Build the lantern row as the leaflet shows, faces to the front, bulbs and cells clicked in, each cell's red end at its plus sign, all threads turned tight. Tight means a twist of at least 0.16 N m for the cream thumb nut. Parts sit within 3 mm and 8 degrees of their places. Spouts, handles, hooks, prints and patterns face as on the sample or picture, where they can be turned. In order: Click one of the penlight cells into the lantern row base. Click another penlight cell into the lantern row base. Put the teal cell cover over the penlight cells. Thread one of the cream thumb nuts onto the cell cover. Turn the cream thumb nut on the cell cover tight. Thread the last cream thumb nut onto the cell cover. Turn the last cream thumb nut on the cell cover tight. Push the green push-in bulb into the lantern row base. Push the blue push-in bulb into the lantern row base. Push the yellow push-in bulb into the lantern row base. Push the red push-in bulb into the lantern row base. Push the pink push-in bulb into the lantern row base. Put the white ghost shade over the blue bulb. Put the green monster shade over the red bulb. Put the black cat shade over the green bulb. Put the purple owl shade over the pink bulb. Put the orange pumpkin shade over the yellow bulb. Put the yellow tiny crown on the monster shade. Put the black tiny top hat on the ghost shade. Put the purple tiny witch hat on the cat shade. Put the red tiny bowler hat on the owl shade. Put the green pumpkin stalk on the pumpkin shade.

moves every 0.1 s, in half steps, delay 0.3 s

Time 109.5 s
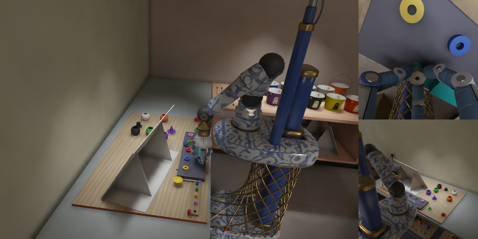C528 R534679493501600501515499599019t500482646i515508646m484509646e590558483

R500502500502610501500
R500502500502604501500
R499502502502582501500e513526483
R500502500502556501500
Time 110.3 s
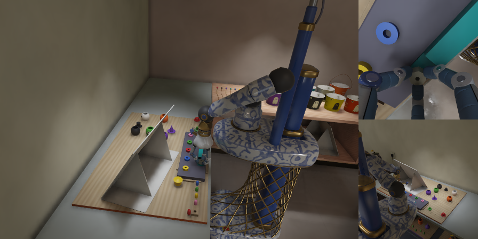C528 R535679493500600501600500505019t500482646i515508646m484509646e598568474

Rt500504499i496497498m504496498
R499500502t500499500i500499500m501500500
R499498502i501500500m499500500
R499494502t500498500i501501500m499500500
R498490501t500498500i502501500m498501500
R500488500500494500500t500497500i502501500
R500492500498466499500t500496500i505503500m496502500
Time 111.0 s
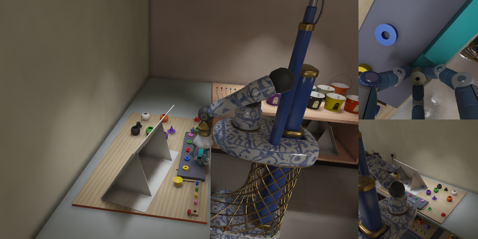C528 R534678493500600501600500503023t500480646i516509647m482510647e599568475

R500498500496432499500t500496500m497502500
R500500500498406499500i504502500e484476518
R500500500498392499500
R501498498498384499500e481472524
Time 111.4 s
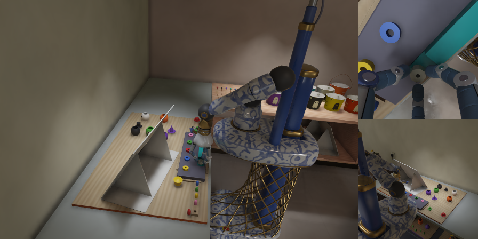C528 R534677493500600500599500514028t500477646i518511647m480511647e599566476

R500498500498382499500
R502500501499382502500
R500500500499382502500e478472527
R500498500498384499500
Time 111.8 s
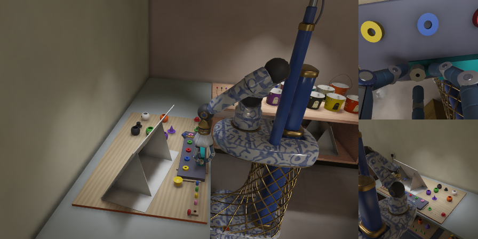C528 R534677493501600499561500579035t500475646i522513647m478513647e594560481

R500498500498382499500
R500500500498382499500e477478531
R500500500500384500500
R500500500500384500500
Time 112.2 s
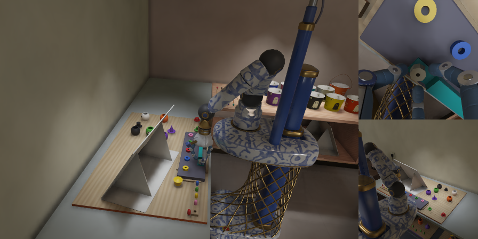C528 R534677492500600500478500597035t500475646i522513647m478513647e589554487

R499498502500384500500
R499498502498384499500
R500498500498384499500e475486528
R500500500500382500500
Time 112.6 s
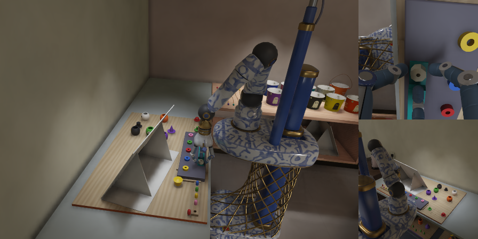C528 R534677493500600500406500535035t500475646i522513647m478513647e582548496

R502500499500382500500
R500500500500384500500
R499500502501386498500
R500498500499384498500
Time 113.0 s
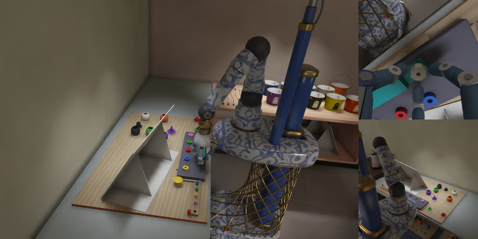C528 R534677493499600501414500450035t500475646i522513647m478513647e577545502

R500498500498384499500t500502500i497498500m502499500e480494526
R500500500500384500500i496498499m503498499
R500500500500384500500t500506498i492495497m508496497
R500504500498382499500t500501500i499499500m501499500
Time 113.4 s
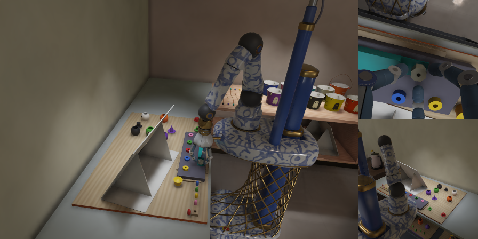C528 R534677493500600500473500404035t500475646i522513647m478513647e572543507

R499508502498382499500t500503499i496498499m503498499
R500508500500384500500t500499501i503502501m498501501
R500506500500384500500m498501501e479504517
R499506502498384499500i504501501
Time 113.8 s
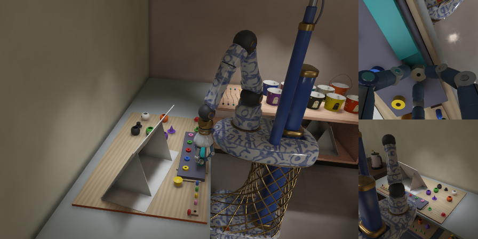C528 R534677493500600500557500418024t500479645i517509645m483510645e568542513

R500504500498388499500i502500501
R500502500500414500500
R500500500500442500500t500502500i499499500m502499500
R500500500500470500500t500505500i497498500m504498500
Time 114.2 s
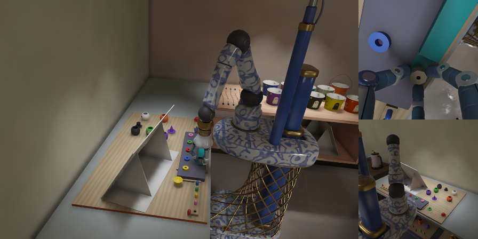C528 R534679493500600500600500491028t500478646i519511646m481511646e562543517

hold
Rt500505500i497498500m504498500
Rt500501500i499499500m501499500
Rt500504498i495497498m505497498
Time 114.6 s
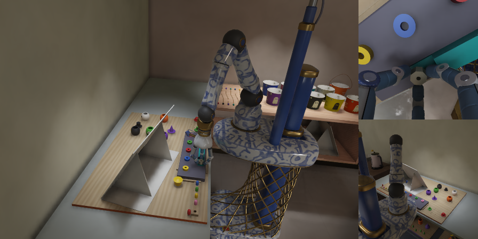C528 R534679493500600500593500538024t500480646i517510646m482510646e559544520

Rt500507496i491495495m509494495
Rt500509496i489494495m511494494
Ri490494495
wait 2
R500498500500532500500
R502498501500566500500e515498483
R502500501500590500500
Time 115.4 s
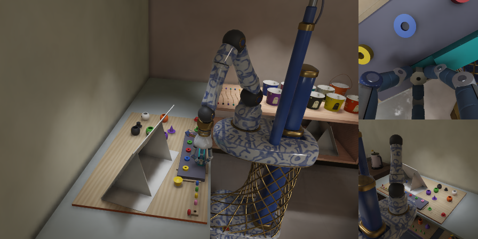C528 R534679492500600500593500538020t500482646i515509646m484509646e559544520

R500500500500602500500
R500500500500608500500i489497495m509493495
R500500500502608501500e525500472
R500500500502608501500
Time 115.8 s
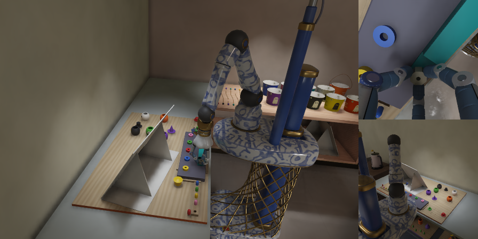C528 R534679493500600499597500476019t500482646i516508646m485510646e562543516

R500500500502610501500
R500500500500610500500
R500500500500610500500e523504471
R500500500500608500500
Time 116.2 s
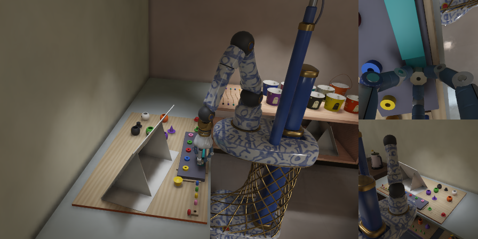C528 R534679493500600500549500413019t500483646i516509646m484509646e567544511

R500500500502610501500
R500500500502608501500
R500500500500608500500
R498500499500610500500e523512471
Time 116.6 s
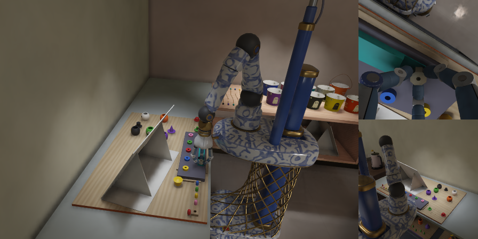C528 R534679493500600500479500402019t500483646i516509646m484509646e571544506

R498500499502610501500
R500500500502608501500
R499500502500610500500
R499500502500608500500e524516467
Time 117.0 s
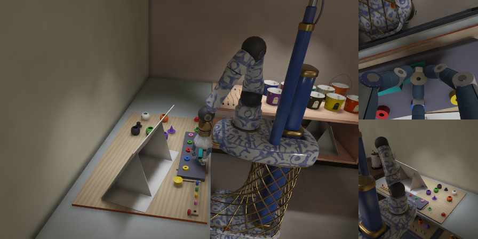C528 R534679492500600500414500449019t500482646i516508646m484509646e575546501

R499500502502610501500
R499500502502610501500i489497495m508493495
R499500502502608501500
R499500502502610501500e527524470
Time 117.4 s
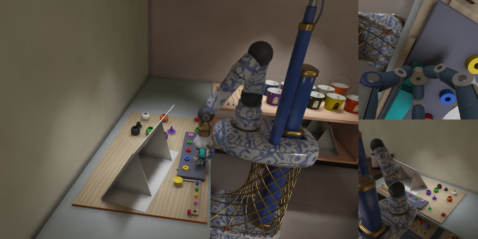C528 R534679492501600500404501528019t500482646i516508646m485509646e581549494

R499502502502610501500
R501502502500610500500e525526470
R501500502500608500500
R501500502502608501500
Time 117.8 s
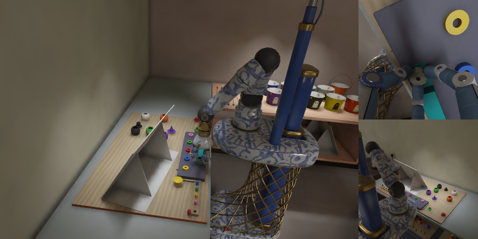C528 R534679492501600500465500594019t500482647i515509645m484509646e587555486

R501502502502610501500e522528473
R501502502502608501500
R501500502502608499500e522530475
R501500502501610498500
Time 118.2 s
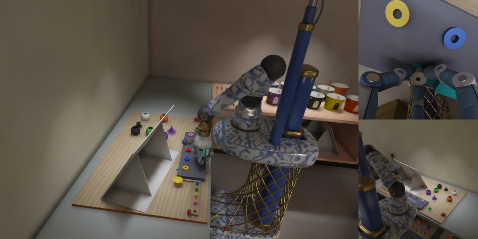C528 R534679492500600499545501589019t500482646i515509645m484508646e592561481

R502502501500606500500t500509496i491497496m510494495
R502502501502582501500e515522483
R502500501502554501500
R500500500500528500500
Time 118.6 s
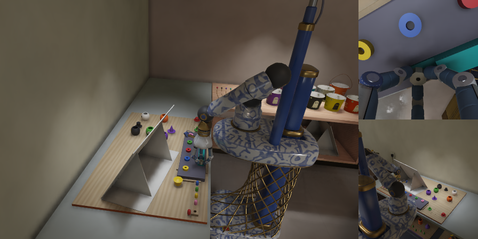C528 R534679493500600499596500529019t500483646i515509645m483509646e596566476

hold
hold
Rt500506497i493497497m508495496
R502498501t500502499i498499499m503498499
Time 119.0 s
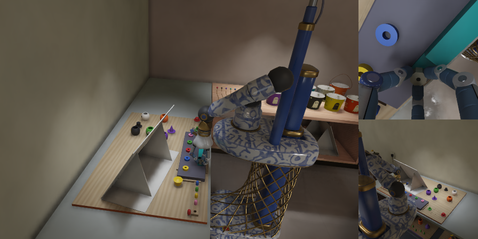C528 R534679493499600499600501504019t500483646i515509645m484509646e598568475

R502496501t500499500i501500500m499500500
R500494500t500499500i501501500m499501500
R500490500t500499500i501501500m498501500
R500488500500496500500t500498500i502502500m498501500
R500492500500466500500t500495500i504503500m496502500
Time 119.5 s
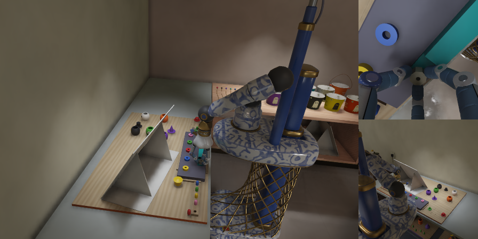C528 R534679493500600499600500504023t500480647i516510646m482509646e598567475

R500496500500432500500i504502500m497502500e493486510
R500498500500406500500m498502500
R500500500500392500500t500498500i502501501
R499500502498384499500t500499500e478470525
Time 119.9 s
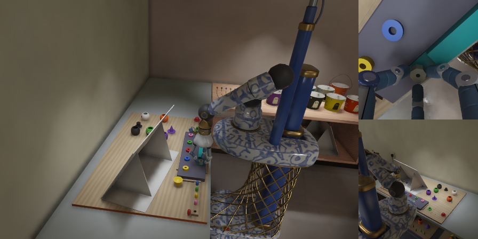C528 R534677493500600499596500529031t500476647i520512646m479511646e598565477

R499500502498382499500
R500498500500382500500
R500498500500384500500
R500500500498384499500e475474528
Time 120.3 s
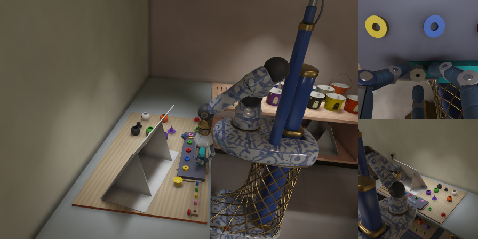C528 R534677493500600499551500586034t500475647i522513647m478512646e594560481

R500500500498384499500
R500498500500382500500
R500498500500384500500
R500500500498384499500e475480530
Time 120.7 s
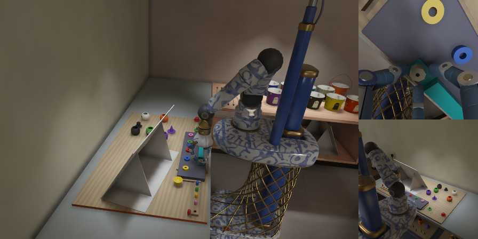C528 R534677493501600500457500590034t500475647i522513647m478512646e587553489

R500500500498384499500
R500498500500384500500
R500498500500382500500
R500500500498382499500e475488528
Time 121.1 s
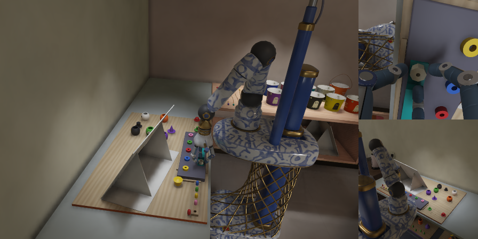C528 R534677493500600500403500525034t500475647i522513647m478512646e582548496

R500500500499382498500
R500498500500384500500
R500498500500384500500
R500500500500384500500
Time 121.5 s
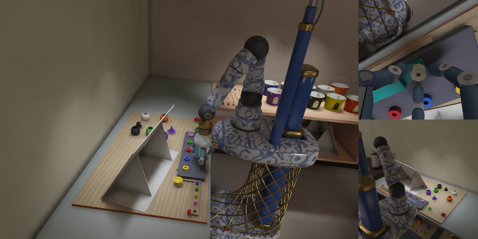C528 R534677493500600500413500450034t500475647i522513647m478512646e578546501

R500500500500384500500t500503500i498498500m502499500
R499500502498384499500t500503499i496497499m503498499e480494526
R501500502499384498500t500508497i490494496m510495496
R502504501500384500500t500502499i498499499m502499499
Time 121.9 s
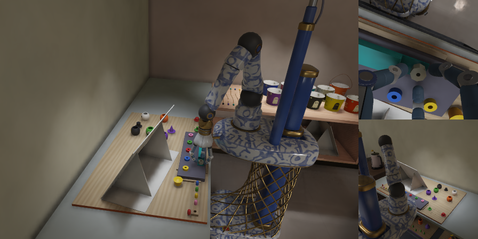C528 R534677492499600500483500401034t500475647i522513647m478512646e572543507

R500508500500384500500t500505498i494496497m506497497
R500508500500384500500t500497502i504502502m496502502
R500508500498384499500
R499506502498384499500t500496502i506503503m495503503
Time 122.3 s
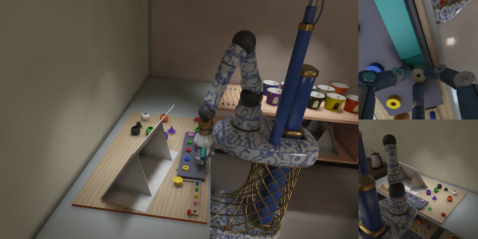C528 R534678493500600500573500432021t500481645i515509644m484509644e566543514

R499504502500388500500e479504517
R500500500500412500500i501501500m499501501
R500502500500442500500t500503500i499498500m502499500
R499502502498472499500t500505500i497497500m505497500
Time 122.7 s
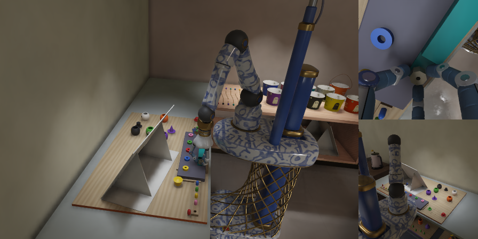C528 R534679493500600500599500511028t500477647i518512646m480511647e561543518

Rt500505500
R500500500500500500500t500505500i502500501m505497500
Rt500504498i497497498m505497497
Rt500509495i489493494m512493493
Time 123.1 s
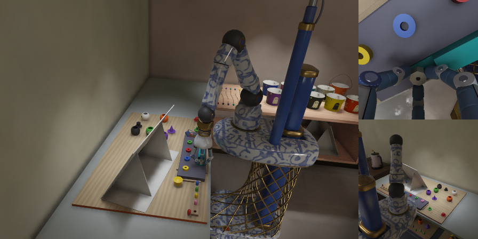C528 R534679493500600499593500538022t500481647i515510646m483510647e559544520

Rt500513493i484490490m516491490
Rt500510495i488492493m513493493
hold
Rt500510495i487492493m513493493
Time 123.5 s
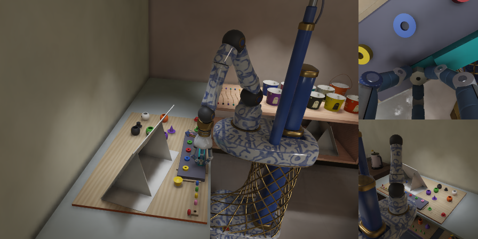C528 R534679493500600500593500538019t500483646i514509645m484509646e559544520

hold
Rt500511495m514493493
hold
Ri486491492m515493492
Rt500512495
R499498502i485491492m515492492
R499496502t500512494m516492491
Rt500513494i484490491m517491491
Rt500514493i483489490m518491490
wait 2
R499498502500532500500
R499498502500566500500
R499498502500590500500
R499498502502604501500e526498474
R502498501502608501500
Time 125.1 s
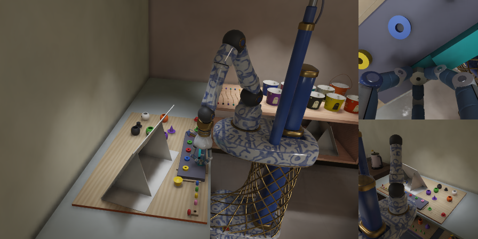C528 R534679493500600499599500515019t500483646i514509646m484509646e560544519

R502496501500610500500
R499498502500610500500
R499498502502610501500
R500498500502610501500e528502468
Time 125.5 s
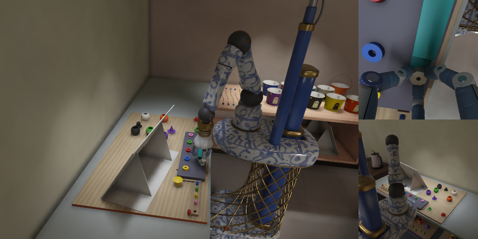C528 R534679493500600499580500440019t500483646i514509646m485509646e564544514

R500498500500610500500
R500498500500608500500
R499498502502608501500
R500498500502610501500
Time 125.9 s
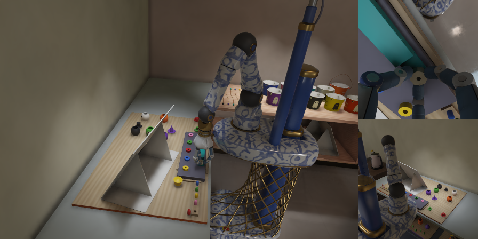C528 R534679493500600500509500400019t500483646i515509646m485509646e569544508

R500498500500608500500e525508470
R499498502500610500500i481490489
R500498500502608501500
R500498500502610501500
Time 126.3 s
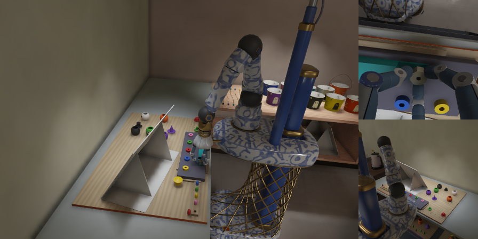C528 R534679493500600500434500425019t500483646i515509646m485509646e574546502

R499498502500608500500
R499498502500610500500e528516468
R499498502502608501500
R499498502502608501500
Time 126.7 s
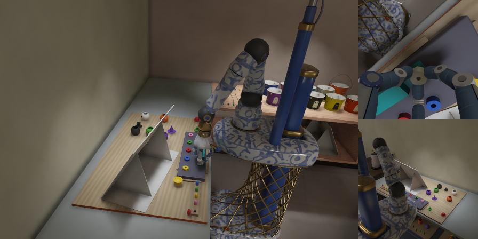C528 R534679493500600500401500488019t500483646i515509646m485509646e578548498

R499498502500610500500
R499498502500610500500e527522470
R499498502502610501500
R499498502502608501500t501514493m518493490
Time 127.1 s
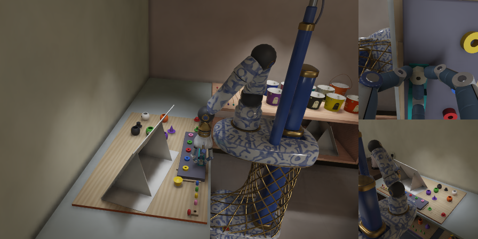C528 R534679493500600500430500572019t500482646i515509646m485508646e584552490

R499498502502608501500
R499498502500610500500e525526472
R499498502500610500500
R499498502502608499500
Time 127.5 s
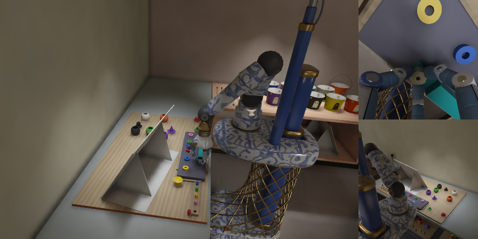C528 R534679492500600500494500600019t500482646i514509646m485508646e588556485

R499498502502610499500e521528477
R499498502502610501500
R501498502502606501500e520526481
R501498502500582500500
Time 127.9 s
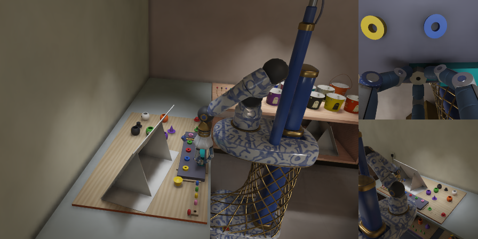C528 R534679492500600500577500564019t500483646i514509646m485509646e594563478

R501498502500554500500
R499498502500528500500
hold
hold
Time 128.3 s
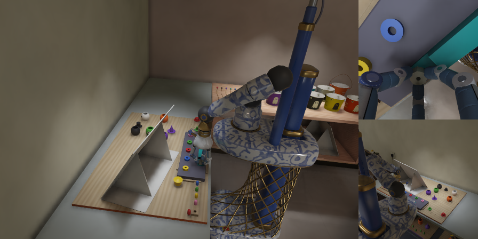C528 R534679492500600499599500512019t500483646i514509646m485509646e597567476

R499496502t501510495i486492492m514494493
Rt500503499i495497498m505498498
R501494502t500499500i501500500m499500500
R501490502t500499500i501500500m499500500
R499488502t500499499i501501499m499501499
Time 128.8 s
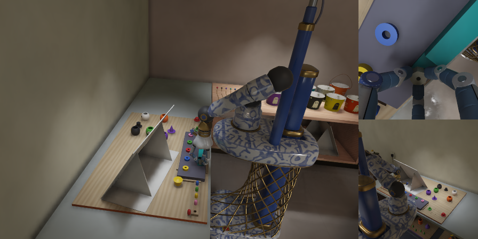C528 R534679492500600499600500504019t500483646i515510646m484509646e597568475

R500486500500494500500t500498499i502501499m499501499
R500492500500466500500t500495500i505503500m497503499e501492504
R500498500500436500500i505502501m496502500e493488509
R500500500500412500500t500497501
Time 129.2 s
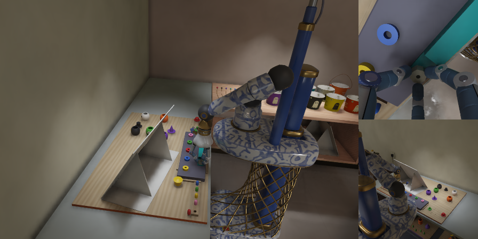C528 R534677493500600499600500504023t500481646i516510646m482510646e598566476

R502498501500394500500i502501501m498501501
R500498500498388499500t500499500e481472524
R500500500498388499500i501500500
R500500500500388500500
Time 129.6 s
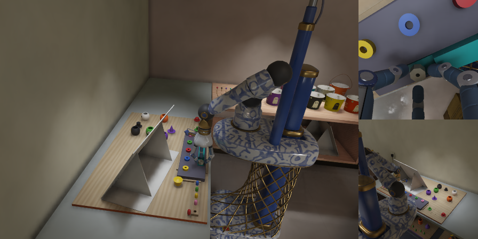C528 R534677493500600500584500554033t500476647i521512646m479512646e597563478

R500498500500388500500
R500498500498388499500e478476527
R500500500498388499500
R502500501500388500500
